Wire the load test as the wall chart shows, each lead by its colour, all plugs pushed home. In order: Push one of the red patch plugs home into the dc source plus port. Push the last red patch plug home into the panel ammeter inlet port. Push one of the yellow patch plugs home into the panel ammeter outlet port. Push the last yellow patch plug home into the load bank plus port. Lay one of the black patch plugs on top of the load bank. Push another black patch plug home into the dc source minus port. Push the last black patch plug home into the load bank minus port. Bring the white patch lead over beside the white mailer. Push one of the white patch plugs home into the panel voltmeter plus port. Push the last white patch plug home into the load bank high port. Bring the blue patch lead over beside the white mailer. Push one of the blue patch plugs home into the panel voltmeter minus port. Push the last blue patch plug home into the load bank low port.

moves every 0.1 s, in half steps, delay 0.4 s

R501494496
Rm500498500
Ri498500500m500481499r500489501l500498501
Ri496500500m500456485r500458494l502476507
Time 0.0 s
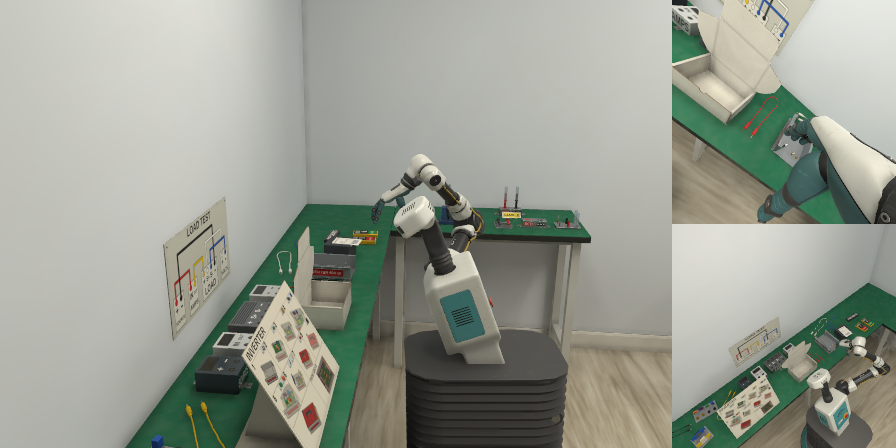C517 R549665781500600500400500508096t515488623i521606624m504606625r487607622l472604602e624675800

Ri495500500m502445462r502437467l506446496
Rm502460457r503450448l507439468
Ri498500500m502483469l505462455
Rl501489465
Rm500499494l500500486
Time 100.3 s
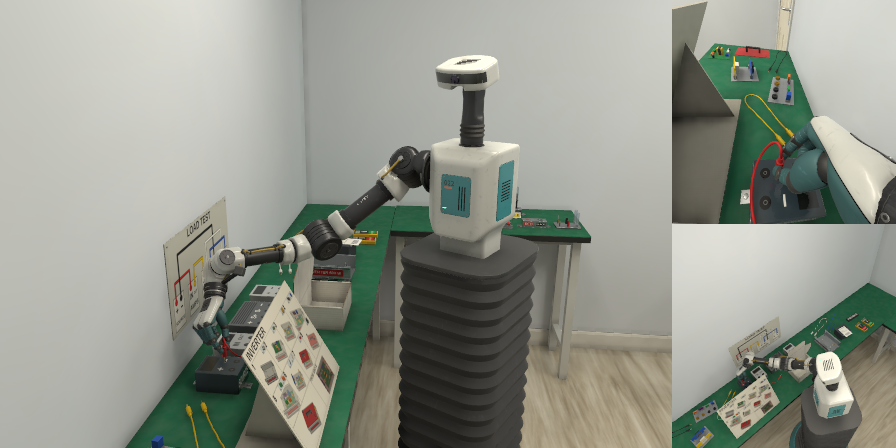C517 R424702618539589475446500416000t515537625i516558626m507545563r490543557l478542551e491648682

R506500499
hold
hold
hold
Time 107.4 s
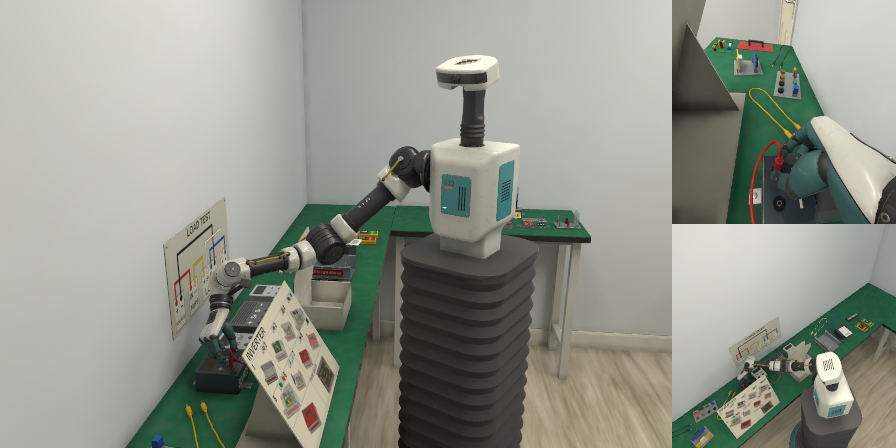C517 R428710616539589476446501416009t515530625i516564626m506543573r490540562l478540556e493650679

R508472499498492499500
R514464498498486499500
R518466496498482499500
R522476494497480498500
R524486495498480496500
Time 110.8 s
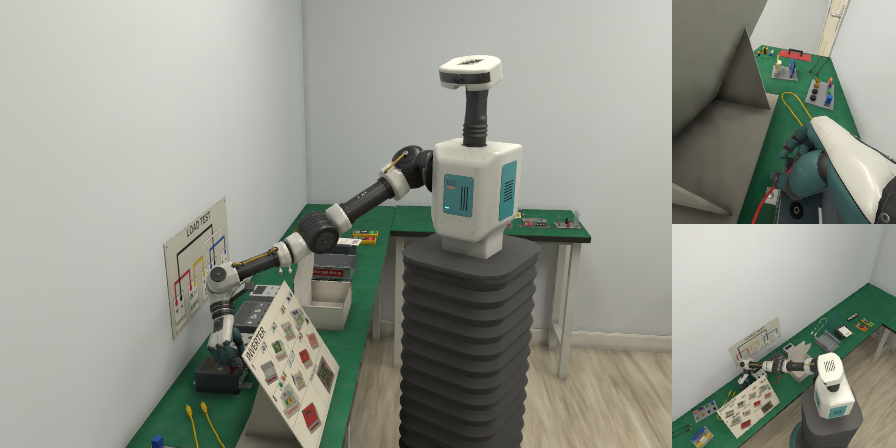C517 R436712614545588484471498404008t515530625i516563625m507543572r490540564l478539559e486637665

R509512512m498502506e509520517
R505496514e516540538
R502480514e514538544
R497468513
R485442513504504498500r500500499
R476412515508508503500m500501500r500500497
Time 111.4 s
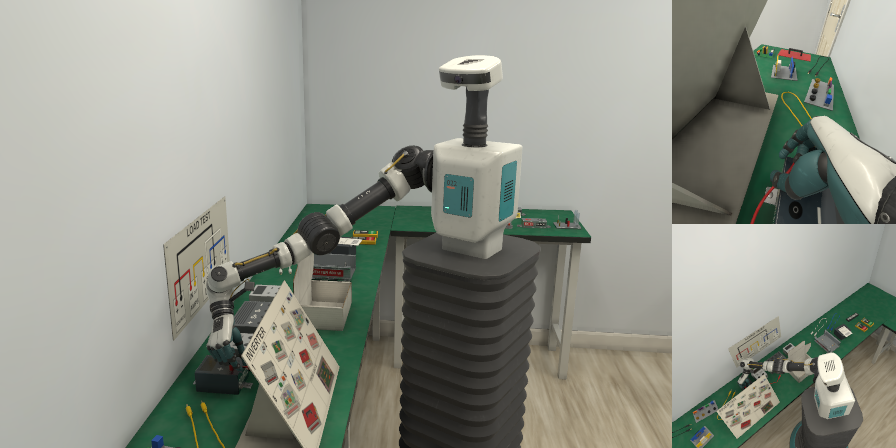C517 R436712614545588485471498404008t515530625i516564625m506543574r490540567l478540559e487638665

R478402519513510510500m501500499
R486416527522514517500m501499498
R492432534529518522500m501499498
R498438542531520529500m500499498
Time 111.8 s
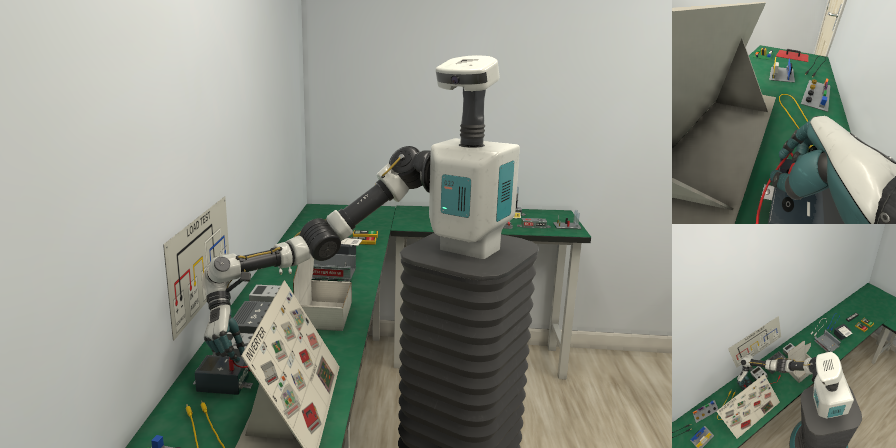C517 R434706616547587486471500404010t515530625i516564625m505545579r490540569l478540559e489645674

R503438552534522534500m500500498
R514440561536524538500m500500498
R522440567535524542500
R528444572534524544500m500499499
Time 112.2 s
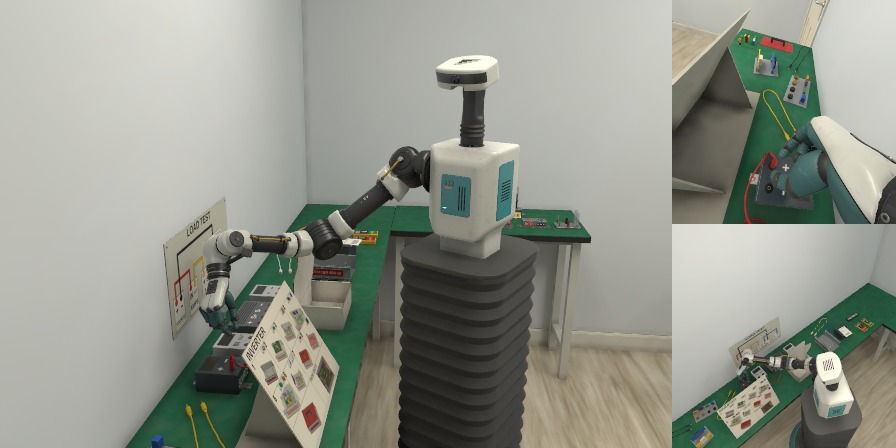C517 R429688623533594497459511409009t515530625i516564625m506544577r490540567l478540559e491648684

R533446576533524543500
R537446579530526543500
R542446583530526546500
R547446587527524546500
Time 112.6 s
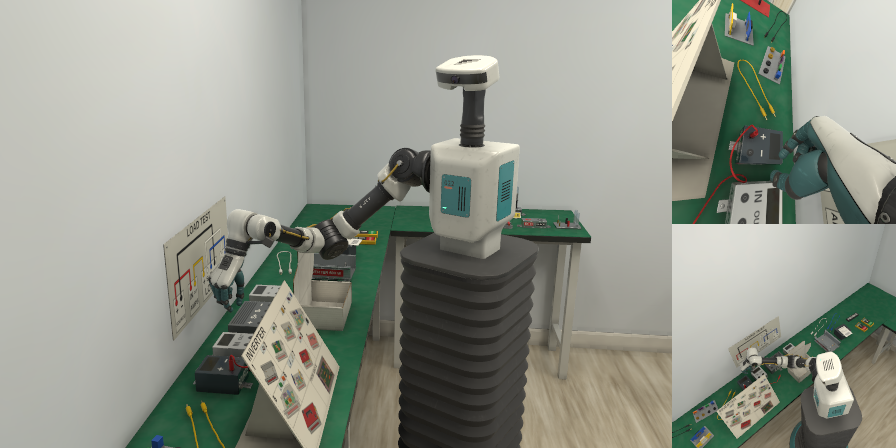C517 R430676636506598517440517422009t515530625i516563625m506544575r490540567l478540559e495653696

R552444590527524546500
R553446589527524546500
R553448586527524544500
R545456573522522537500
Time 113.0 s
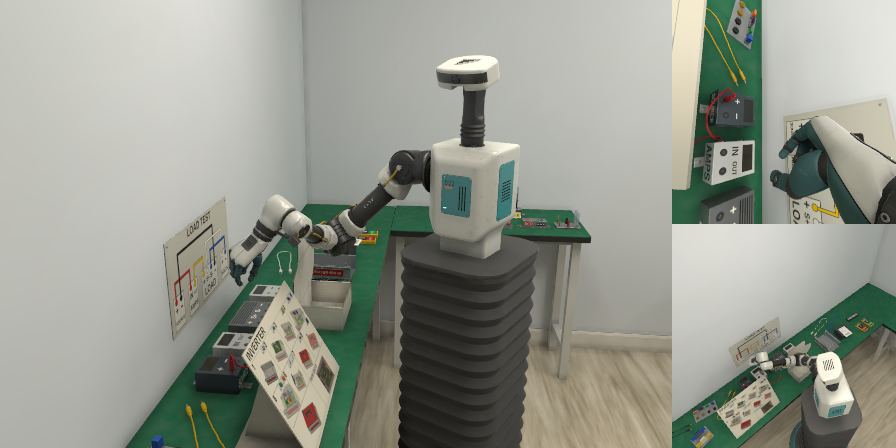C517 R437666654481591538423510437009t515530625i516563625m506543575r490540567l478540559e501655709

R537464556518518529500
R524478534512510517500
R510490513508504506500
hold
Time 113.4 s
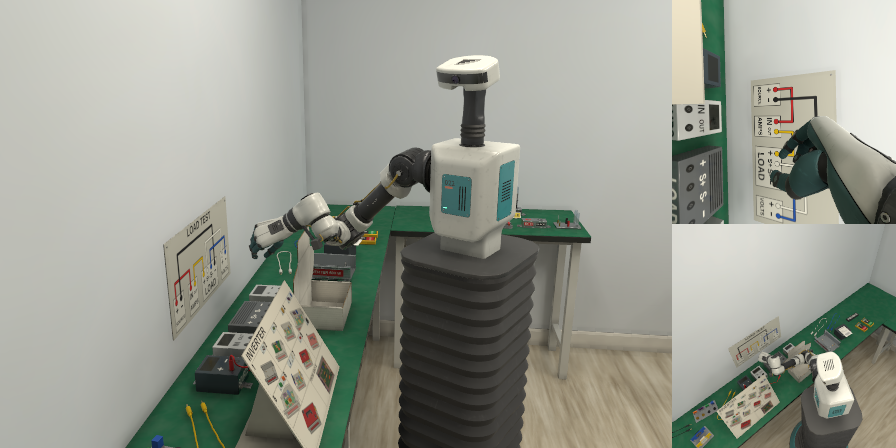C517 R446654673462573556413492451009t515530625i516563625m506543575r490540566l478540559e508654723

hold
hold
hold
hold
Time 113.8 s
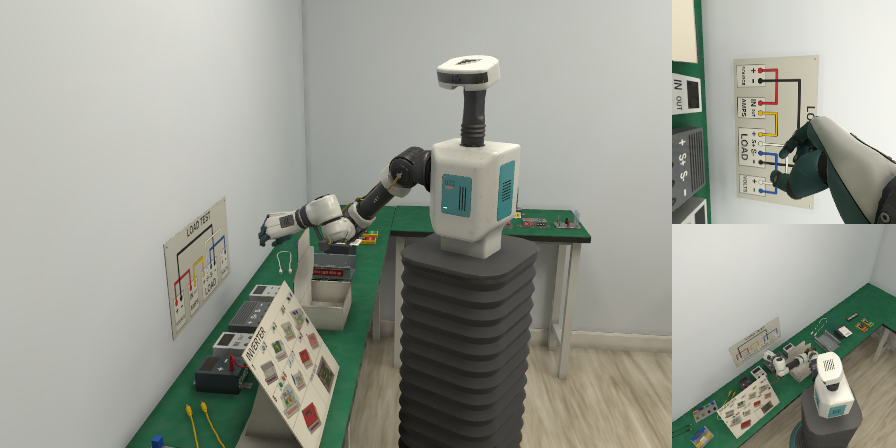C517 R450650680458565563411485456009t515530625i516563625m506543575r490540566l478540559e511652729

R503500492
R503500490
hold
R500498493
hold
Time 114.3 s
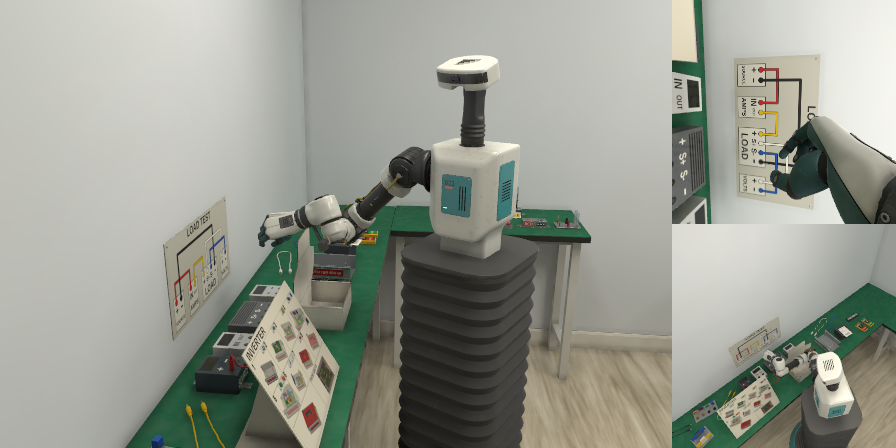C517 R450650680458565564411486456009t515530625i516563625m506543575r490540566l478540559e511653729

hold
hold
B504504500
B512512500
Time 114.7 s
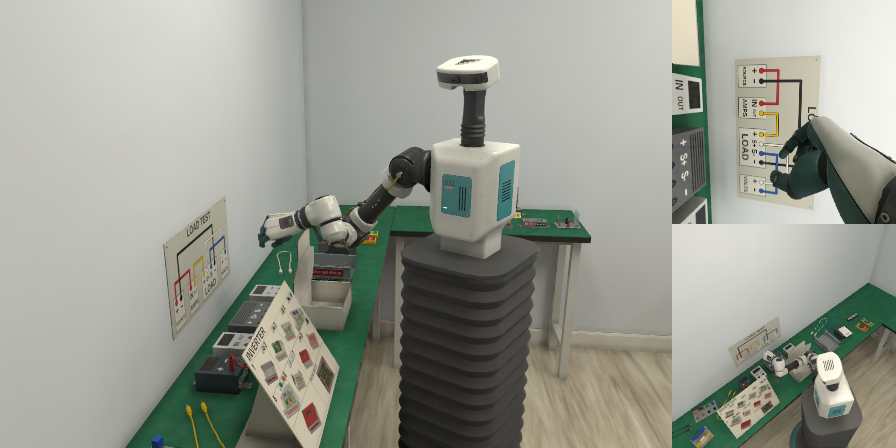C517 R450650679458565564411486456009t515530625i516563625m506543575r490540566l478540559e513656726

B523521500
B533530499
B540537499
B544541499
B543539500
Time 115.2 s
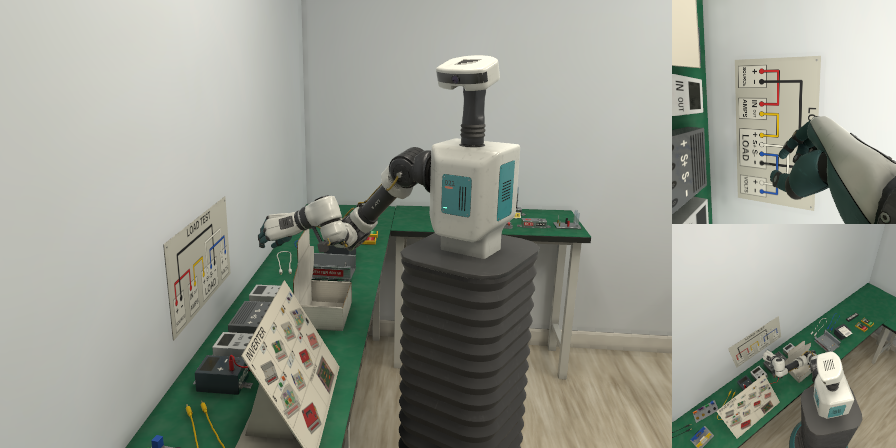C517 R450651678458565563411486456009t515530625i516563625m506543575r490540566l478540559e513656723

B539536500
B531530499
B523521499
B511510500
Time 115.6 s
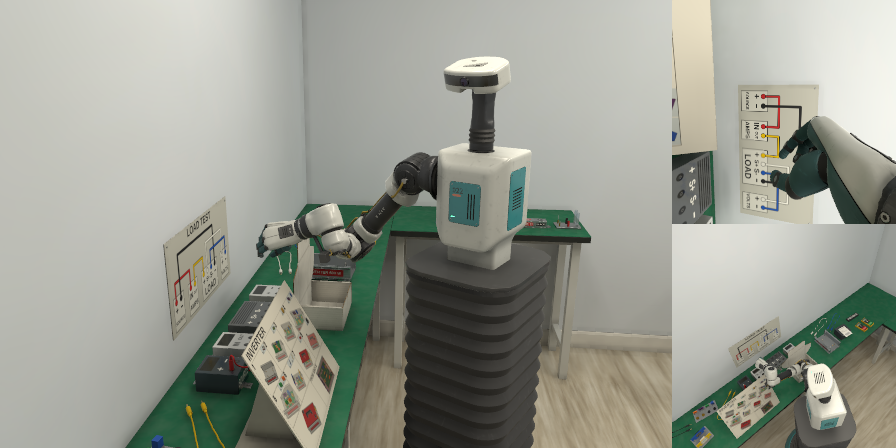C517 R452650654459565564411486456009t515530625i516563625m506543575r490540566l478540559e515658699

hold
hold
hold
hold
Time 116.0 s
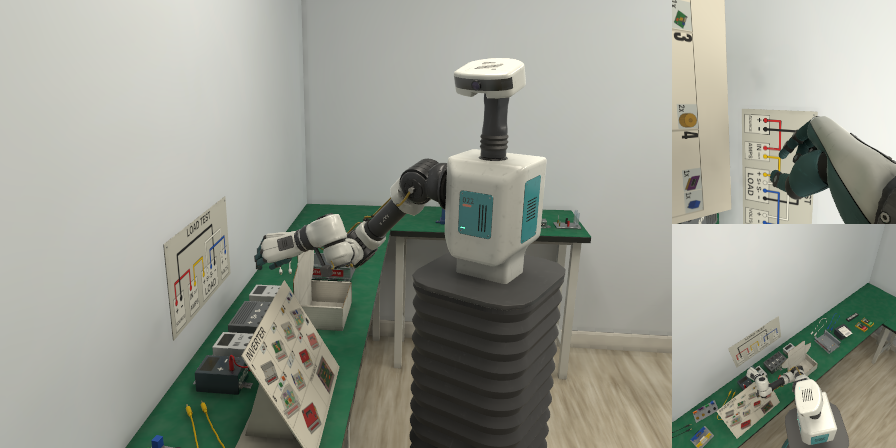C517 R453651634459565564411486457009t515530625i516563625m506543575r490540566l478540559e516655683

hold
hold
hold
hold
